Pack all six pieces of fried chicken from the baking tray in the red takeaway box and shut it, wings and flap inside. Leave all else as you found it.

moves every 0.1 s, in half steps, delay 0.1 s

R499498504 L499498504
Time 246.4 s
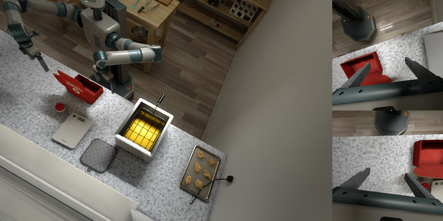C560 R336760451500600500580500440128e300705527 L448758420500600500580500440128e523702458

L499478504500496500500
L499446504500492500500
L500406502500486500500
L499372504500480500500
L499352504498476500500
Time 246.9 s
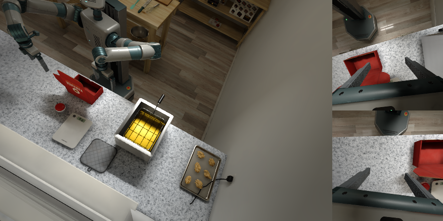C560 R336760451500600500580500440128e300705527 L448745420500600501584500446128e520695461

L499344504498474500500
L499344504500474500500
L500344502500474500500
L500354502500476498500
L499370504499478498500e424436530
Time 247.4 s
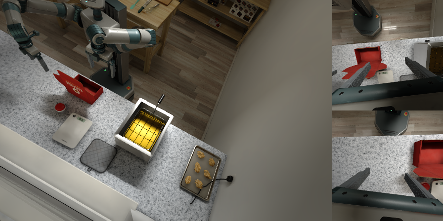C560 R336760451500600500580500440128e300705527 L448711420499600500593501464128e507679469

L499402504499484498500e434446531
L501440504498490500500e455462524
Le477482511
hold
L501498502
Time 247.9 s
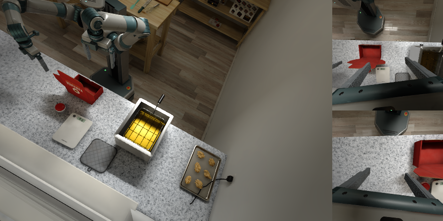C560 R336760451500600500580500440128e300705527 L448698420500600500596500471128e499672474

hold
hold
R499498504
hold
hold
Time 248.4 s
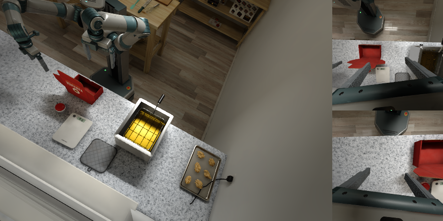C560 R336760451500600500580500440128e300705527 L448698420500600500596500471128e499672474

L499496506
hold
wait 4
R499494504 L501492504
R499484504e501490496 L501484504e492484498
R499472504e501478496 L499474504e492472498
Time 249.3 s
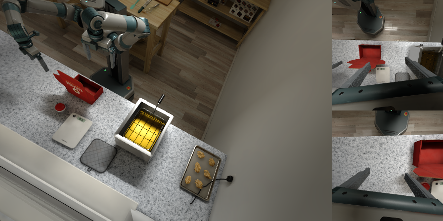C560 R336759451500600500580500440128e300705527 L448697420500600500596500471128e499671475

R501462504e501464496 L499462504e495460497
R501454504e501458496 L499454504e495456495
R501446502e503452497 L501444504e491450494
R500440502e505450497 L501438504e489448495
R500440502e505450497 L499440504e489448495
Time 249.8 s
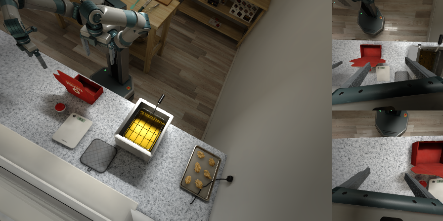C560 R336750451500600500580500440128e301695527 L448688420500600500596500471128e498661475

R499444504e503452497 L499444504e491450496
R499450504e501456496 L499450504e495452495
R499452504e501456496 L499450504e495452495
R500452502e499456496 L499452504e495452495
R501450502e501454496 L499450504e495450495
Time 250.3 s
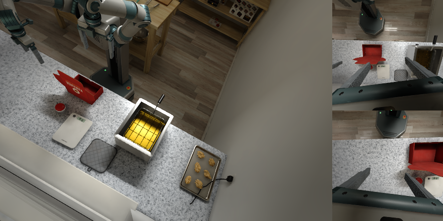C560 R336738451500600500580500440128e301684527 L448676420500600500596500471128e498650475

R501446504e501452496 L499446504e493450494
R501448504e501452496 L501446504e495450495
R499448504e501452496 L501448504e495450495
R499448504e501452496 L501448504e495450495
R499448504e501452496 L499448504e495450495
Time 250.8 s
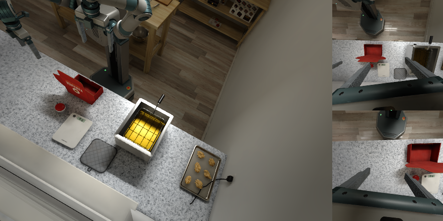C560 R336727451500600500580500440128e301673527 L448665420500600500596500471128e498639475

R499450504e501454496 L499450504e495450495
R499448504e501454496 L499448506e493450494
R499450504e501454496 L499450506e493450494
R499450504e501454496 L499450506e495450495
R501450504e501454496 L499450504e495450495
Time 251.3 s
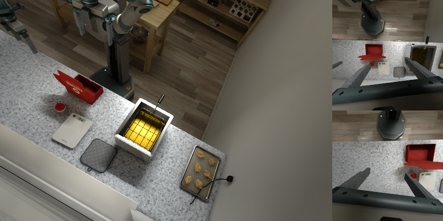C560 R336716451500600500580500440128e301662527 L448654420500600500596500471128e498628475

R501450504e501454496 L501448504e495450495
R501448502e501454496 L501448504e493450494
R500448502e503452497 L501446504e493450494
R499450504e501454496 L499450504e493450494
R499448504e501454496 L499448504e493450494
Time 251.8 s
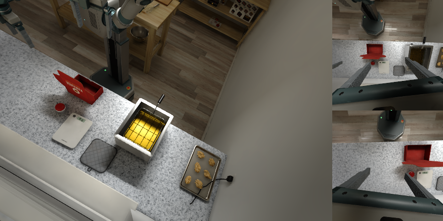C560 R336705450500600500580500440128e301651527 L448643420500600500596500471128e498617475

R499448504e501454496 L499450506e493450494
R499448504e501454496 L499448506e493450494
R501452504e501454496 L499452506e495452495
R501458504e499458496 L501458504e500454494
R499468504e497464495 L501466504e501460494
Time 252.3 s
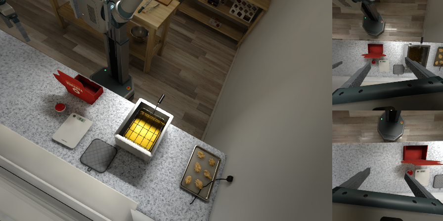C560 R336695450500600500580500440128e301640527 L448633420500600500596500471128e498606475

R499478504e497476495 L501476504e500472494
hold
hold
hold
hold
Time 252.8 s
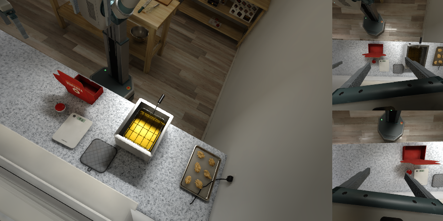C560 R336692450500600500580500440128e300637527 L448629420500600500596500471128e499603475

B499504499
B497509496
B495516493
B493522491
B491528490
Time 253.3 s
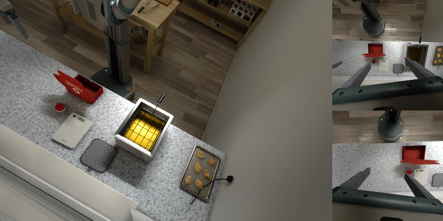C560 R338692450500600500579500439128e306637527 L450629418500600500595500470128e504603472

B489533487
B488538485
B486543483
B485548481
B484552479
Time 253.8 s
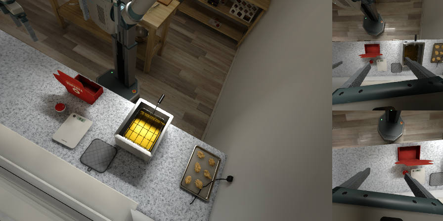C560 R352691448500600500576500435128e325637526 L462629410500600500594500465128e519603459

B483556478
B482559477
B481561476
B481562475
B480564475
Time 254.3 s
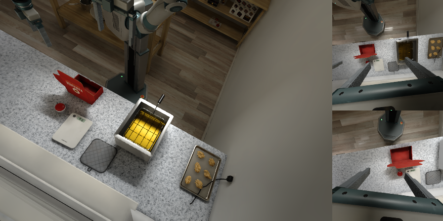C560 R373691442500600500570500428128e352637523 L479629395500600500590500457128e540603439

B480565475
L499498504 B480566474
B480565474
B480564475
B481562476
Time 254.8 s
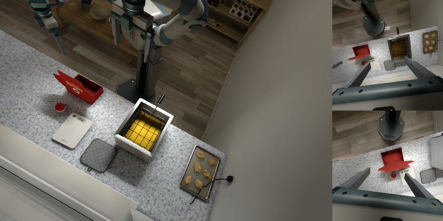C560 R395691434500600500562500422128e382637516 L496629376500600500585500448128e561603414

B482560476
B483557477
B483553479
B484549480
B486545482
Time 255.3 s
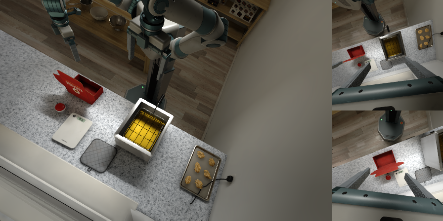C560 R414691425500600500555500417128e407637509 L509629359500600500581500441128e576603392

B488541484
B489536486
B490530488
B492524490
B494519493
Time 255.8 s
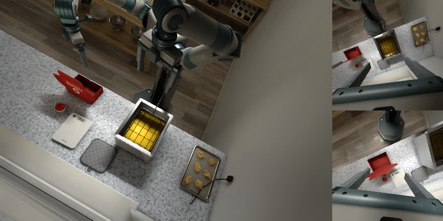C560 R425691418500600500551500414128e422637503 L517629347500600500577500436128e585603378

B496513495
B498506497
hold
R499498506
hold
